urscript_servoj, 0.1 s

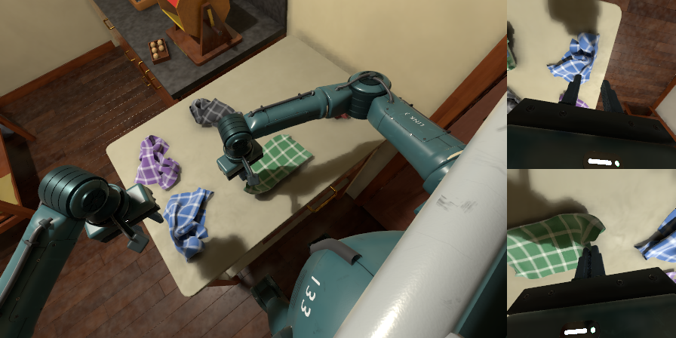R joints 79 16 -84 94 80 -91 73, 433 -1 888, 0 4 -100, -7 100 4, 3. L joints 93 59 -78 116 97 -102 58, 402 249 1014, 2 1 -100, 0 100 1, 37. Torso joints 365. Base. Camera 153 85 1505, 41 -17 -90, -56 -83 -9
servoj([1.3707, 0.2849, -1.4694, 1.6440, 1.3950, -1.5910, 1.2786]) # right
rq_move(247) # right
servoj([1.6238, 1.0277, -1.3594, 2.0183, 1.6913, -1.7879, 1.0057]) # left
rq_move(169) # left
set_torso([0.365])
set_base([0.000, 0.000, 0.0000])

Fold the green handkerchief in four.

servoj([1.3787, 0.3350, -1.4396, 1.6864, 1.4172, -1.5931, 1.2673]) # right
rq_move(255) # right
